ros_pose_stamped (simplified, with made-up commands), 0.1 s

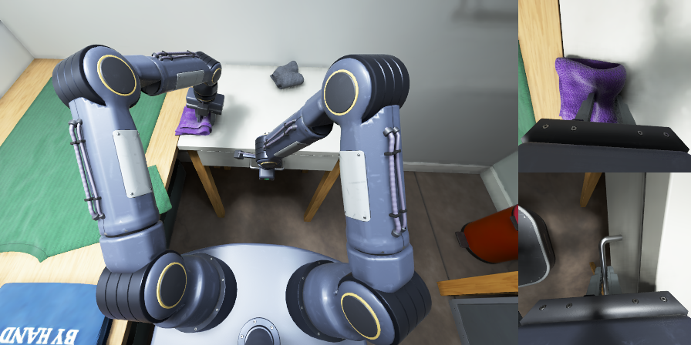R 467 -1 725, 32 0 -95, 95 1 32, 10. L 599 222 819, 7 20 -98, -5 -98 -20, 37. Base. Head 3 60. Camera 39 4 1444, 49 3 -87, 5 -100 0
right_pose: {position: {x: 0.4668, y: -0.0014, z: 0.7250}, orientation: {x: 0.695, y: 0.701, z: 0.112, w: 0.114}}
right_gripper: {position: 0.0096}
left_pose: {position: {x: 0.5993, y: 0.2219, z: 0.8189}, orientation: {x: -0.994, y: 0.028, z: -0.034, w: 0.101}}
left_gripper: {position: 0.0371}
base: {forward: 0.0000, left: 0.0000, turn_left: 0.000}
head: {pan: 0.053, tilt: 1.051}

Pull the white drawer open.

right_pose: {position: {x: 0.4530, y: -0.0008, z: 0.7244}, orientation: {x: 0.698, y: 0.698, z: 0.110, w: 0.112}}
right_gripper: {position: 0.0000}
left_pose: {position: {x: 0.5991, y: 0.2220, z: 0.8164}, orientation: {x: -0.994, y: 0.028, z: -0.033, w: 0.100}}
left_gripper: {position: 0.0272}
